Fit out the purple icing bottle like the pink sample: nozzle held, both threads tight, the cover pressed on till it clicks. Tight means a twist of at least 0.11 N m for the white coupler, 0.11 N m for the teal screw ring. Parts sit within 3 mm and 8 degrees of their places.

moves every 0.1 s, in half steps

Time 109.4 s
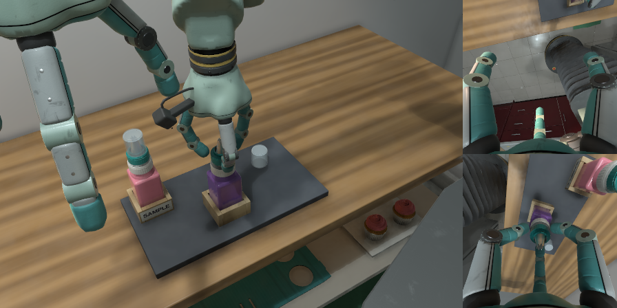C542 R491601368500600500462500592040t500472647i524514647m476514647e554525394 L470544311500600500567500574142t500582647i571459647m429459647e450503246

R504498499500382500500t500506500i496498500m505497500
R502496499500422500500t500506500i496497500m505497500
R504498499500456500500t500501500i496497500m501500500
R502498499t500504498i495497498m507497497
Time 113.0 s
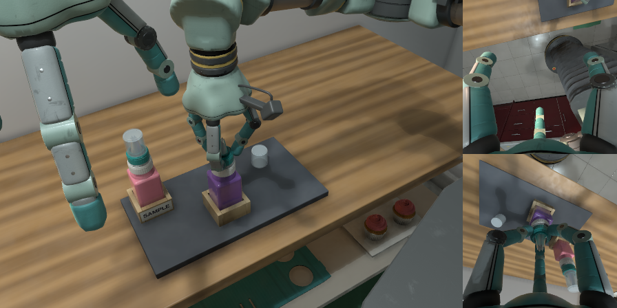C542 R491602368500600500405500468028t500479646i520512646m481511646e555552396 L470544311500600500567500574142t500582647i571459647m429459647e450503246

Rt500498500i502501500m499501500
Rt500497500i502501500m498502500
Rt500496500i503502500m497502500
R502498499
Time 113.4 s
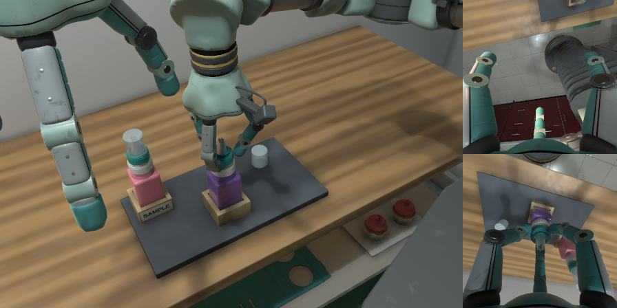C542 R491602368500600500403500476034t500476646i522513646m478513647e555552396 L470544311500600500567500574142t500582647i571459647m429459647e450503246

Ri501501500m497501500
Rt500499500
Rt500499500i501500500
R502498499500494500500t500499500
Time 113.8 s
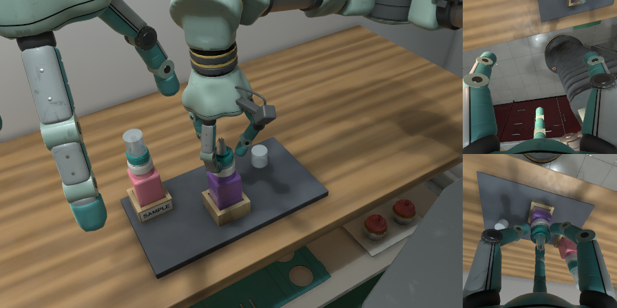C542 R491602368500600500403500476040t500473646i524514646m475514647e555552396 L470544311500600500567500574142t500582647i571459647m429459647e450503246

R502498499500468500500t500499500
R502498499500436500500
R504496499500398500500
R504496499500368500500
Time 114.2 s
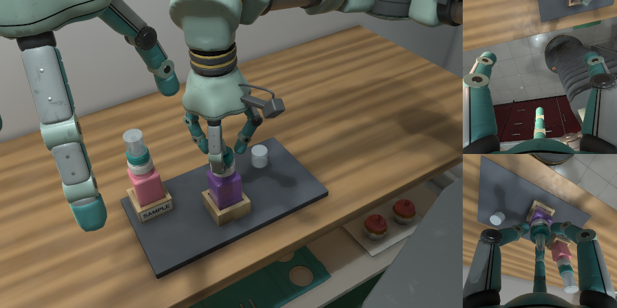C542 R491602368500600500413500451041t500472646i525514646m475514647e555550396 L470544311500600500567500574142t500582647i571459647m429459647e450503246

R504496499500350500500
R502496499500342500500
R502496499500340500500
R502498499500338500500
